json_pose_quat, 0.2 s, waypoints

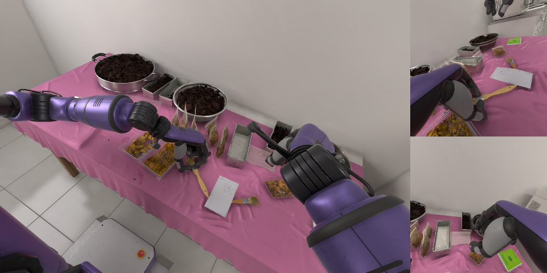R 672 -501 262, 32 24 -91, 89 -41 21, 44, tips 26 47 218, 41 117 220, 10 117 219, -18 70 115, -38 69 104. L 624 -216 4, -16 -31 -94, -83 56 -5, 4, tips 30 -58 196, 31 -100 198, 12 -77 111, -18 -73 99, -38 -72 90. Camera 169 -429 779, 62 25 -74, 47 -87 10
{"right": {"position": [0.672, -0.501, 0.262], "rotation": [0.012, -0.814, -0.543, -0.207], "gripper": 0.044, "thumb": [0.026, 0.047, 0.218], "index": [0.041, 0.117, 0.220], "middle": [0.010, 0.117, 0.219], "ring": [-0.018, 0.070, 0.115], "little": [-0.038, 0.069, 0.104]}, "left": {"position": [0.624, -0.216, 0.004], "rotation": [0.144, 0.458, -0.871, 0.104], "gripper": 0.004, "thumb": [0.030, -0.058, 0.196], "index": [0.031, -0.100, 0.198], "middle": [0.012, -0.077, 0.111], "ring": [-0.018, -0.073, 0.099], "little": [-0.038, -0.072, 0.090]}}

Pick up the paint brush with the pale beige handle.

{"right": {"ring": [-0.017, 0.070, 0.115], "little": [-0.037, 0.068, 0.104]}, "left": {"position": [0.625, -0.215, 0.006], "gripper": 0.000, "thumb": [0.030, -0.068, 0.193], "index": [0.032, -0.090, 0.194], "middle": [0.012, -0.079, 0.109], "ring": [-0.018, -0.076, 0.098], "little": [-0.038, -0.073, 0.089]}}
